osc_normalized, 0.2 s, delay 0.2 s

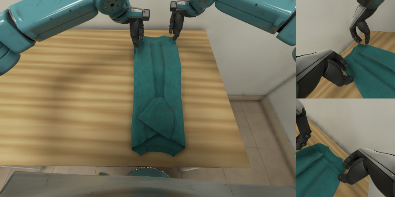R 684 -77 924, -4 13 -99, 99 16 -2, 28, tips 15 25 125, 21 69 126, 4 69 125. L 609 61 941, -2 -11 -99, -99 15 1, 28, tips 15 -25 124, 21 -69 125, 4 -68 125. Base. Camera 167 3 1268, 51 2 -86, 5 -100 0

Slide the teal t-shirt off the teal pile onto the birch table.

[0.008, 0.000, -0.048, 0.004, 0.000, -0.002, 0.40, 0.000, 0.000, 0.000, 0.000, 0.000, 0.000, 0.000, 0.000, 0.000, 0.150, 0.002, -0.055, -0.014, 0.007, 0.030, 0.40, 0.000, 0.000, 0.000, 0.000, 0.000, 0.000, 0.000, 0.000, 0.000, 0.000, 0.000, 0.000]
